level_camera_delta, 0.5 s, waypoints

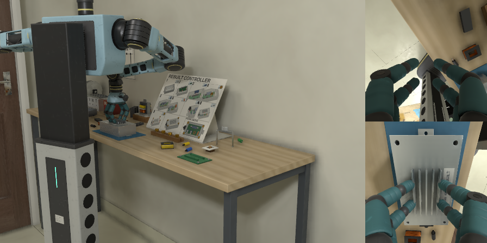R -316 394 1892, -1 100 0, -75 -1 -66, 35, tips 19 -25 130, 19 26 131, -19 26 131, -19 -26 131. L -584 281 2071, 0 100 0, 100 0 9, 21, tips 18 19 131, 19 -19 131, -19 -19 131, -19 19 131. Base. Camera 461, 0 21 98, 100 1 0

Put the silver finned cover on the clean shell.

R496500498500501499486t500529488i500455473m500454472r500545473 L500500500500501500499i500500500m500500500r500500500 B500500500
